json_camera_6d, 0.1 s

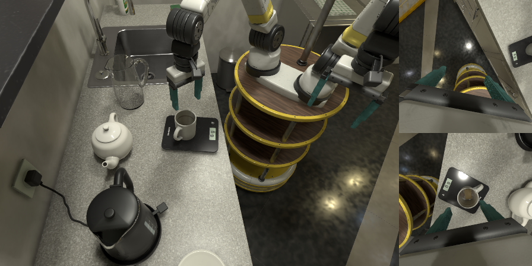R -44 -112 784, -3 59 80, -80 46 -37, 80. L 362 -58 620, -3 59 81, -78 -52 35, 110. Camera 757, 3 -59 -81
{"right": {"position": [-0.044, -0.112, 0.784], "rotation": [0.595, 0.658, -0.462, -0.803, 0.464, -0.373], "gripper": 0.080}, "left": {"position": [0.362, -0.058, 0.620], "rotation": [-0.629, 0.617, -0.473, -0.777, -0.520, 0.355], "gripper": 0.110}}

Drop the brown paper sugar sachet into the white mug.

{"right": {"position": [-0.030, -0.159, 0.779], "rotation": [0.595, 0.658, -0.461, -0.803, 0.467, -0.371], "gripper": 0.102}, "left": {"position": [0.362, -0.059, 0.620], "rotation": [-0.629, 0.616, -0.474, -0.777, -0.520, 0.355], "gripper": 0.110}}
